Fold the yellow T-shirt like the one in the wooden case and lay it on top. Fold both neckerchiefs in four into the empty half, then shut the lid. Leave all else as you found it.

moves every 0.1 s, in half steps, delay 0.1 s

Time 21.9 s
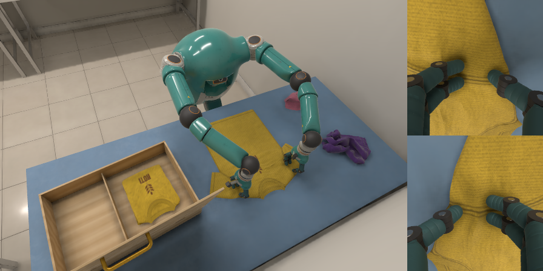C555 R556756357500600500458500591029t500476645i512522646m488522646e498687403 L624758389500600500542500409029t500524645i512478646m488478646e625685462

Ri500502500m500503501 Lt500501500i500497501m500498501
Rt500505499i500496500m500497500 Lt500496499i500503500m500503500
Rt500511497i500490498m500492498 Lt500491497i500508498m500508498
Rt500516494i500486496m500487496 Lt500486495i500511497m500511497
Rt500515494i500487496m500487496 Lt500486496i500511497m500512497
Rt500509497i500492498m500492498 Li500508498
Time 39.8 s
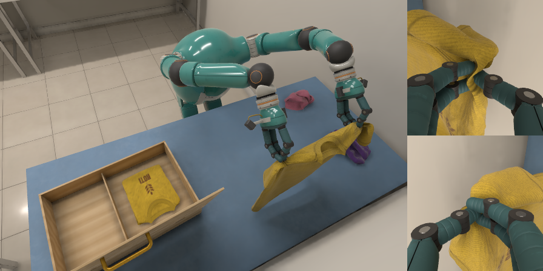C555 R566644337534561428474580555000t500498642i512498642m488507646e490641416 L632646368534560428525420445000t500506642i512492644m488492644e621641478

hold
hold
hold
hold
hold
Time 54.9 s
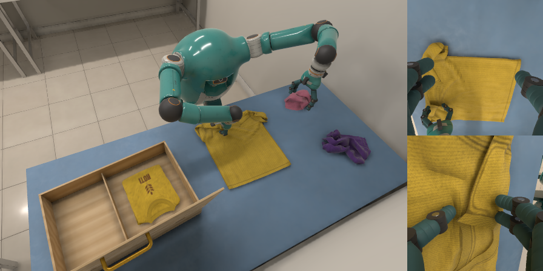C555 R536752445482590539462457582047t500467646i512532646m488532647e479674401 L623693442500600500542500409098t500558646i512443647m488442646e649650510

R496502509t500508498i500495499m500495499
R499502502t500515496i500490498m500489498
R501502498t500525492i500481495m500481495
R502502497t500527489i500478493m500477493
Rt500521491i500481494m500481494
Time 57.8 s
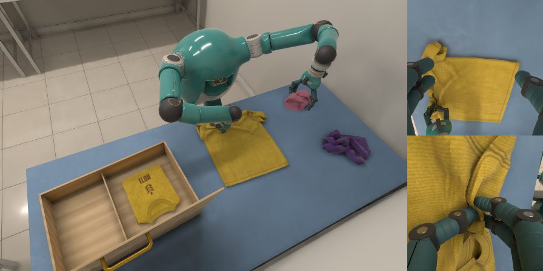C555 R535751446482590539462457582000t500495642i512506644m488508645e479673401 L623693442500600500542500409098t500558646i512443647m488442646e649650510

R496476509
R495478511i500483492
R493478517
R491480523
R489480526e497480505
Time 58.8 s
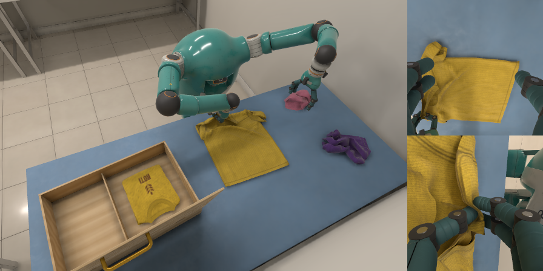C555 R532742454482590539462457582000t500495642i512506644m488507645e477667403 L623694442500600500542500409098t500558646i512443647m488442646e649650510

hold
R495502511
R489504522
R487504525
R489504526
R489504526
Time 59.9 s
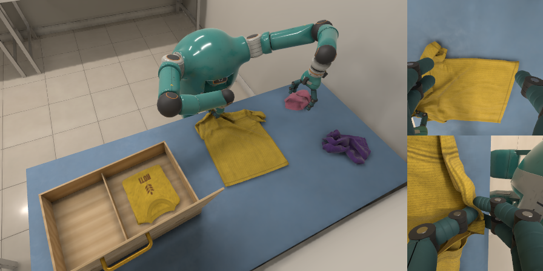C555 R526746465481589541462455581000t500495642i512506644m488507645e479669402 L623693442500600500542500409098t500558646i512443647m488442646e649650510

R488518523504500501500
R489518522503500502500
R495512514503500502500
hold
R500500500
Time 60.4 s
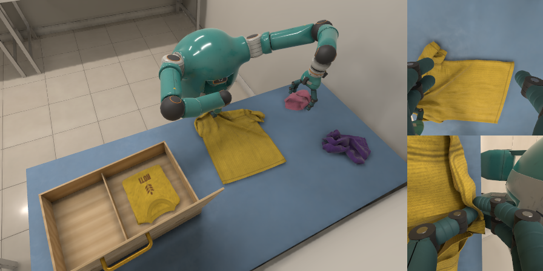C555 R524750470480588544463452579000t500495642i512506644m488507645e481672402 L623693442500600500542500409098t500558646i512443647m488442646e649650510

hold
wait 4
L481514509503500502500t500499499i500501499m500502500
L463530518508500503500t500495500i500502500m500504501
L456536520509500504500t500497500i500502500
L456534520509500504500t500494501i500504501m500505501
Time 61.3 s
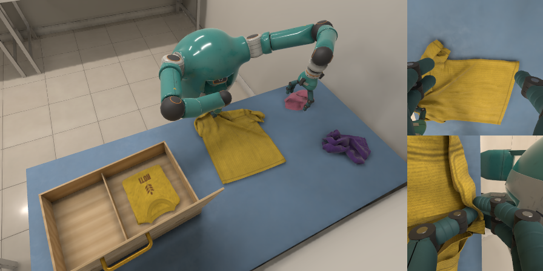C555 R524750470480588544463452579000t500495642i512506644m488507645e481672402 L618698444499600504542504409094t500556646i512445647m488445647e649651509

L456534520511500505500t500485500i500512500m500512500e496498492
Re503492502 L456536520511500505500t500498500i500504500m500503500
L456534520508500506500i500499499m500499499
L457534519508500506500t500500499i500503500m500503500
L459536520509500504500t500501500i500501500m500501500
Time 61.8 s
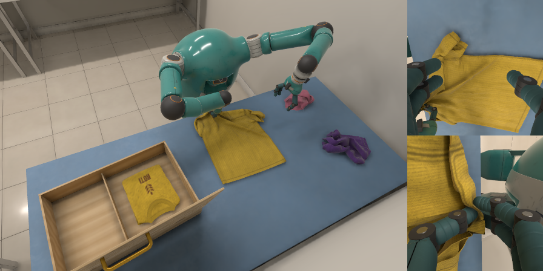C555 R524750470480588544463452579000t500495642i512506644m488507645e481671402 L606707450494599512542513410083t500551646i512450647m488450647e648651506

L456536520509500504500t500497500i500505500m500504500
L456534520509500504500t500488499i500511499m500510499
L456534520511500505500t500497500i500502500m500502500
L456534520510500507500t500490499i500507500m500508500
L457534519508500506500t500502500i500498500m500499500
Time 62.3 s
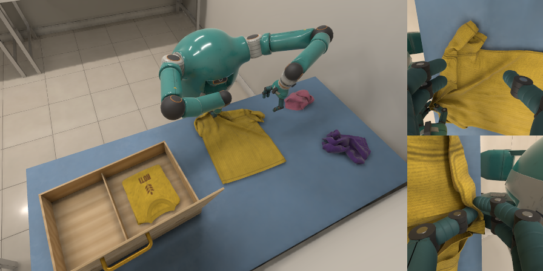C555 R524750470480588544463452579000t500495642i512506644m488507645e481671402 L594716456490597521541524412068t500543646i512458647m488458647e647653501

L457536519509500504500i500499500
L458536521509500504500t500502500i500499500m500499500
L458534521509500504500i500501500
L460532518508500506500
L475520511505500503500
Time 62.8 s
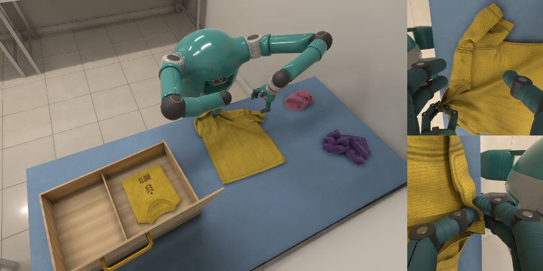C555 R524750470480588544463452579000t500495642i512506644m488507645e481671402 L583726462487595530540533414067t500543645i512458647m488458647e644656493

hold
hold
L500500500
hold
R501498498
R507486490498500499500
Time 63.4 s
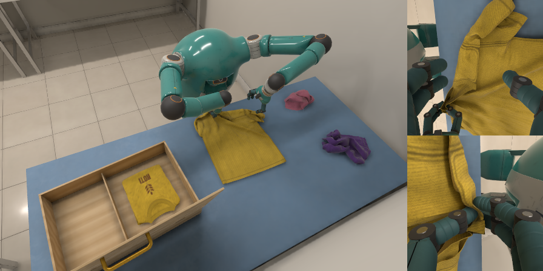C555 R524750470480588544463452579000t500495642i512506644m488507645e481671402 L580728463485594531540534415066t500542645i512459647m488459647e644657492

R513474482497500498500
R515470476496500499500
R517470476496500499500
R517470476495500497500
R516470477497500498500
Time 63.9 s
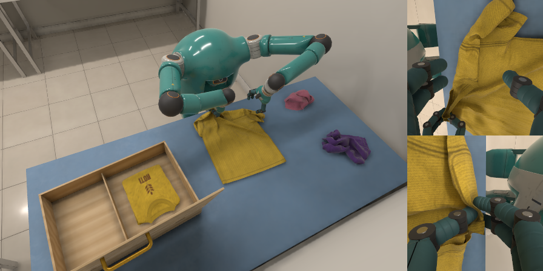C555 R528742464481590540462455581000t500495642i512506644m488507645e479666403 L580728463485594531540534415066t500542645i512459647m488459647e644657492

R514470480496500499500
R512470487496500499500
R513468489497500498500
R513468489
R513470489498500499500
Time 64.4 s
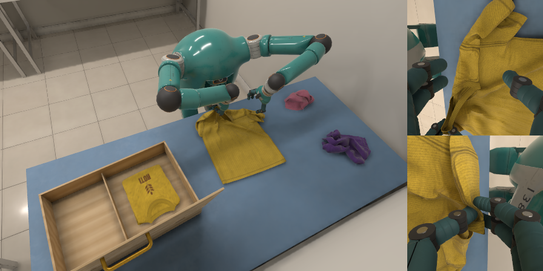C555 R532734460483591538462458582000t500495642i512506644m488507645e478662404 L580728463485594531540534415066t500542645i512459647m488459647e644657492

R513468489496500499500
R513468489
R513470489498500499500
R507482493498500499500
hold
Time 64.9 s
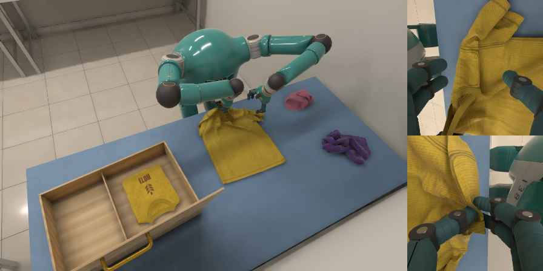C555 R535726457484592535461461583000t500495642i512506644m488507645e478658406 L580728463485594531540534415066t500542645i512459647m488459647e644656492

hold
hold
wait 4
R503486500498500499500
R506472499
R507466497497500498500
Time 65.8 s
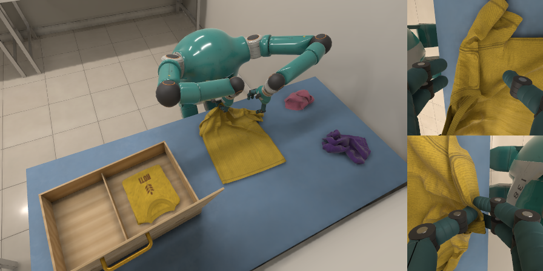C555 R535723457484592535461462584000t500495642i512506644m488507645e478656406 L580728463485594531540534415066t500542645i512459647m488459647e644656492

R505466496
R504466498497500498500
R506468499
R507468497497500500500e502476511
R507470497497500500500
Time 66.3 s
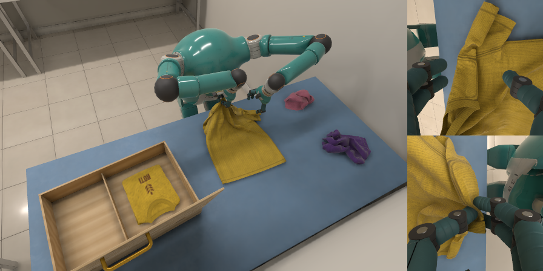C555 R537714457485594532460465585000t500495642i512506644m488507645e477651409 L580728463485594531540534415066t500542645i512459647m488459647e644656492

R503480500
hold
hold
hold
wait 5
L491508496499500509500t500498500i500502500m500502500
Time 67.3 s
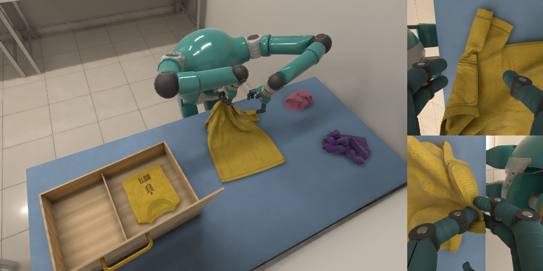C555 R537712456485594531460465585000t500495642i512506644m488507645e477650409 L580728463485594531540534415066t500542645i512459647m488459647e644656492

L480518493496500517500t500494500i500505500m500505500
L477522494493500520500t500497500i500502500m500502500
L477520494492502521500t500491499i500507499m500507499e510516507
L476520493492502521500t500501500i500501500m500501500
L476520493493500520500t500499500
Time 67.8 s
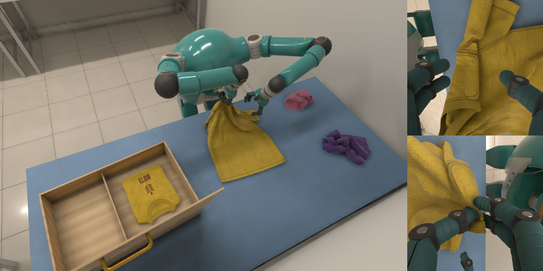C555 R537712456485594531460465585000t500495642i512506644m488507645e477650409 L575732461471592527533536413054t500536645i512464646m488464646e647661493

L477522494493500520500t500502500m500499500
L477522494493500520500i500501500m500501500
L476522493493500520500i500501500
L477520494493500520500
L487512498
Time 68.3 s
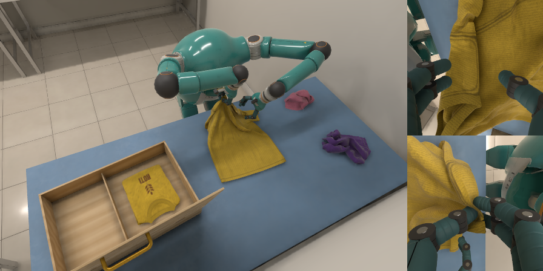C555 R537712456485594531460465585000t500495642i512506644m488507645e477650409 L568738459454586521527536411056t500537645i512464647m488464646e649668494

hold
R500500500 L498500499499500502500
hold
hold
L499502502502502504500
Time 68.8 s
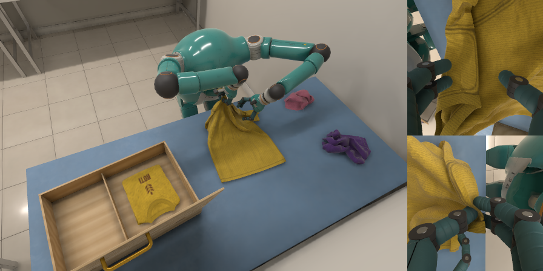C555 R537712456485594531460465585000t500495642i512506644m488507645e477650409 L566739459451585520525536410056t500537645i512464647m488464647e650669494

L496504502504504508500t500496500i500503500m500503500
L496506502506504509500t500497500i500502500m500502500
L495506504506504509500t500494500i500505500m500504500
L495506504505504511500t500499500i500502500m500502500
L496506502505504511500t500495499i500504499m500504499
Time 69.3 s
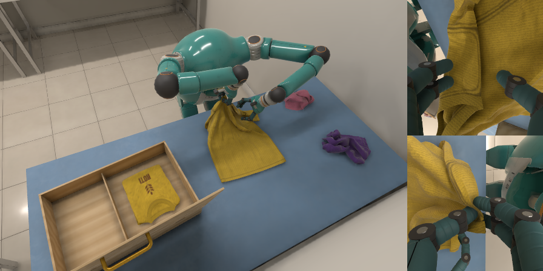C555 R537712456485594531460465585000t500495642i512506644m488507645e477650409 L565740460445580525519541411049t500533645i512467647m488467647e650673493

L496506502506504509500t500500501i500501500m500501500
L495506504506504509500t500498500i500503500m500503500
L495504504t500496500i500504500m500504500
L495502504t500497500i500503500m500503500
L494500505500502500500t500495500i500503500m500503500
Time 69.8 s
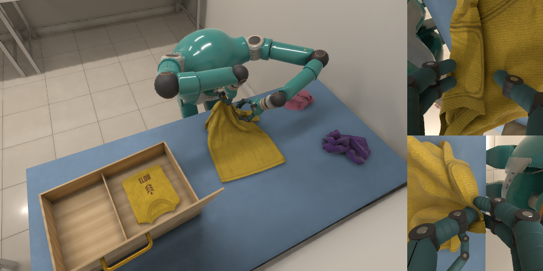C555 R537712456485594531460465585000t500495642i512506644m488507645e477650409 L564741461441575530514546412041t500530645i512471646m488471646e651676492

L494500505t500488497i500510498m500510498
L495500504t500499500i500501500m500501500
L493502503t500492498i500507499m500506499
L492502504t500484494i500514496m500513496
L495500504t500473488i500522493m500522493
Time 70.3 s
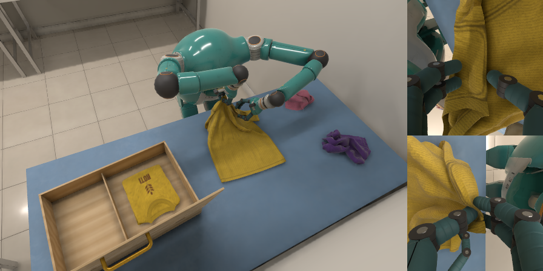C555 R537712456485594531460465585000t500495642i512506644m488507645e477650409 L562741462441575530513546412025t500521644i512478646m488478645e650677491

L499500502t500477489i500520493m500520493
L498502499t500486495i500513496m500514496
Lt500494499i500507498m500508498
L498502499t500495500i500506499m500508499
L500502497t500496500i500505499m500507498
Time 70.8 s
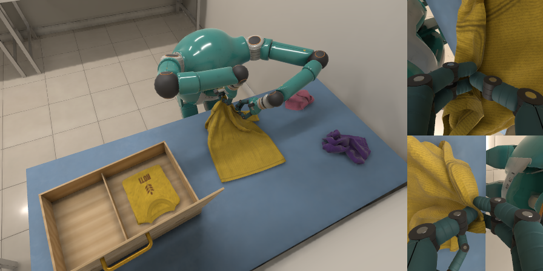C555 R537712456485594531460465585000t500495642i512506644m488507645e477650409 L561742462441575530513546412000t500502638i512494642m488491643e650677491

Lt500495499i500505499m500508498
L498502499t500495499i500505499
L498502499t500493497i500507497m500510496
L500502497t500491496i500509496m500512495
L500502497t500489494i500511495m500514494
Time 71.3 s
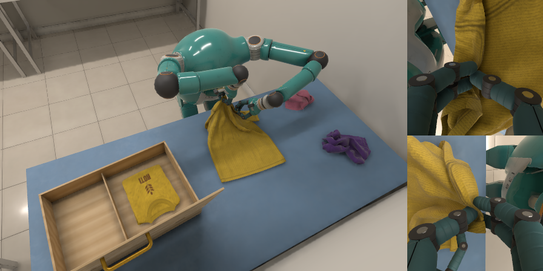C555 R537712456485594531460465585000t500495642i512506644m488507645e477650409 L561742461441575530513546412000t500502640i512494643m488491645e650677490

L500502497t500484491i500515493m500518492
Lt500483490m500519491
L500502500i500512494m500519491
Lt500483490i500512494m500520491
hold
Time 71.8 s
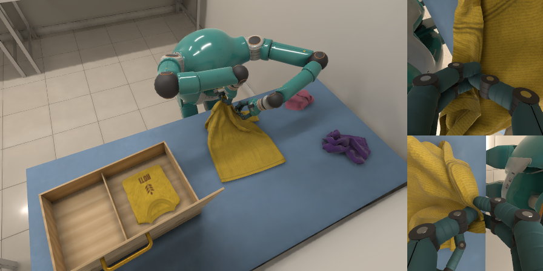C555 R537712456485594531460465585000t500495642i512506644m488507645e477650409 L561743461441575530513546412000t500501640i512499642m488492645e650677490

Lt500483489i500513493m500520490
Lm500521490
Lt500482489
hold
R500502500 L500498500i500513493
R496510502 L500488507499498494500m500521489
R492520504502500501500 L501480513499496487500t500482488i500514493
R491524506504500501500 L501476516499496484500
R491524506506500502500 L503474517499496484500
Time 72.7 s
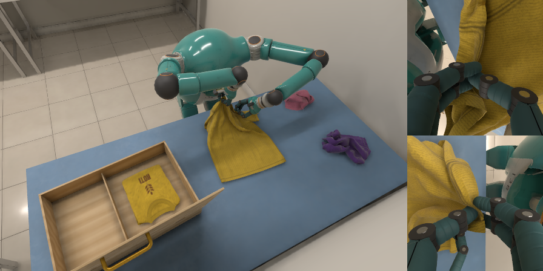C555 R536715457485593532460464585000t500495642i512506644m488507645e477652408 L561740463445578529517544412000t500500641i512499643m488492646e649673491

R492524504 L503474517499498484500
R492524504503500502500 L500476517499498484500i500514492e492462504
R491524506505500503500 L500476517499496484500e489460505
R491524506 L500476517500496486500
R490522507503500500500 L499486519502498487500t500482488
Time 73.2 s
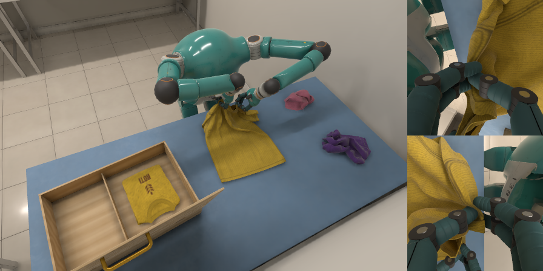C555 R534721458483592536461460583000t500495642i512506644m488507645e477656406 L562733467456586526527540412000t500500641i512500643m488492646e647663493

R487522511 L498498523504500488500
R487522511 L497504525505502489500
R487522511 L496504527507500487500
R487522511 L496504527507500487500
R487522511 L497504525505500489500
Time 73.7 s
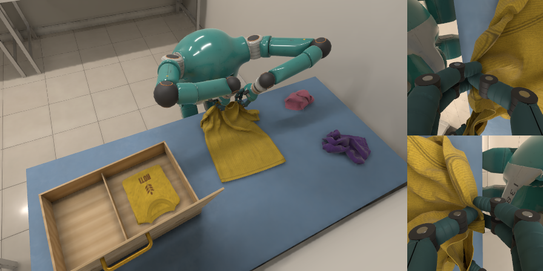C555 R531728461483591537461459583000t500495642i512506644m488507645e476659405 L562733474467590529532540414000t500500641i512500643m488492646e644659490

R486522512 L497504525505500489500
R487520511 L498504523505500489500
R491514506 L498504513
L499502504502500497500
hold
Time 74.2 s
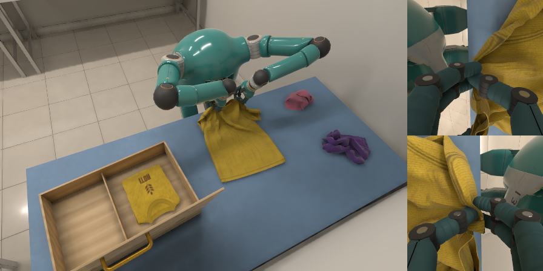C555 R528733464483591537461459583000t500495642i512506644m488507645e475660405 L561734479474591533535540415000t500500641i512500643m488492646e641657488

hold
hold
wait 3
B492500500
B478499501
L497498505 B465499502
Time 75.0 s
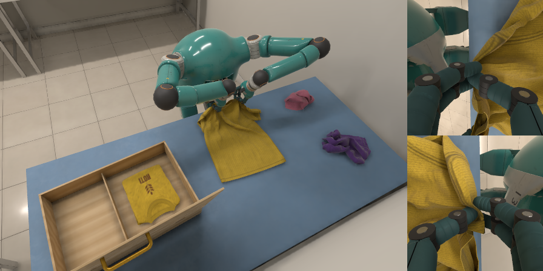C555 R527733466483591538461459582000t500495642i512506644m488507645e474660408 L560734482474591534535541416000t500500641i512500643m488492646e640657491

B461499502
B467500501
B483500501
hold
hold
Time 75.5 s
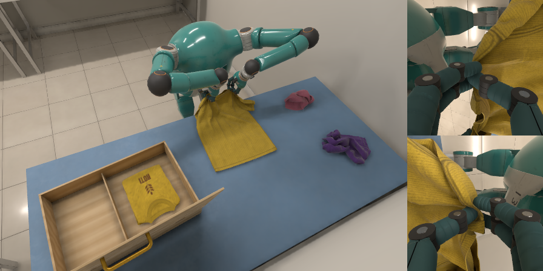C555 R520732480483591537461460583000t500495642i512506644m488507645e469660420 L554734495475591533536540416000t500500641i512500643m488492646e634657504

hold
hold
hold
hold
hold
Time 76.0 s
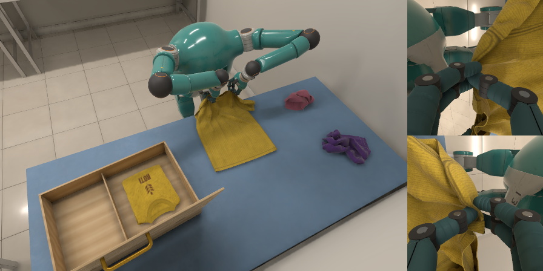C555 R521733479483591537461459583000t500495642i512506644m488507645e469660419 L554734494474591533536541416000t500500641i512500643m488493646e634657503

hold
hold
hold
hold
R498516499 L500518500502500497500
R498534499 L502536501503500492500
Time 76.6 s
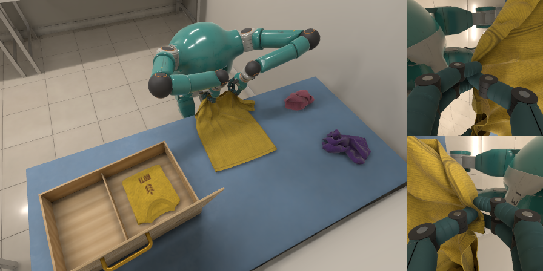C555 R521733479483591537461459583000t500495642i512506644m488507645e469661419 L554734494475591533536541416000t500500641i512500643m488493646e634658502

R497542498 L502542501503502492500
R500542497 L503542500503502492500
R498542499 L503542500503500492500
R498538499500502500500 L500540500503500492500
R497532500 L499532502
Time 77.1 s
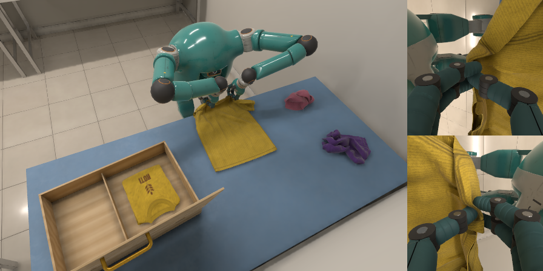C555 R520744478483591537461459583000t500495642i512506644m488507645e471668417 L555746495481591537538541417000t500500640i512500643m488493646e630663494

R497526500 L500526503
R498524503 L502524504
R499522502 L501522506
R499522502 L500522503
R499520502 L500522503
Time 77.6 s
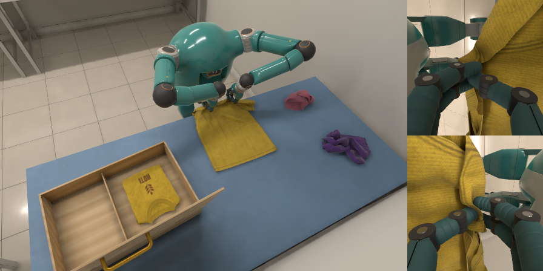C555 R520751478483591537462459583000t500495642i512506644m488507645e473672416 L555753496483591537538541417000t500500640i512500643m488493646e629666492

R499514502
L499504502
hold
L500500500
hold
